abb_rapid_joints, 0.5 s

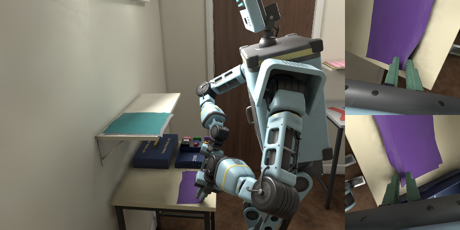R joints 76 18 -121 113 -158 67 33, 309 -26 26, 38 19 -91, 92 -8 37, 14. L joints 24 49 -61 122 -164 64 -20, 315 189 26, 39 -17 -90, -92 -7 -38, 14. Torso joints 501. Base. Camera 230 1091 751, 18 -92 -35, -98 -17 -8
T_ROB_R: MoveAbsJ [75.8,18.5,-121.3,113.0,-158.3,67.5,33.2], vmax, fine, tool0;
T_ROB_R: g_MoveTo 14.2;
T_ROB_L: MoveAbsJ [23.8,49.4,-60.7,122.4,-164.0,64.3,-20.0], vmax, fine, tool0;
T_ROB_L: g_MoveTo 14.2;
Set_torso [500.8];
Set_base [0.0,0.0,0.0];

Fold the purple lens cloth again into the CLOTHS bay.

T_ROB_R: MoveAbsJ [80.7,19.6,-119.5,118.7,-150.4,68.6,31.5], vmax, fine, tool0;
T_ROB_L: MoveAbsJ [26.8,51.6,-59.3,128.4,-156.2,70.4,-21.1], vmax, fine, tool0;
Set_torso [500.0];
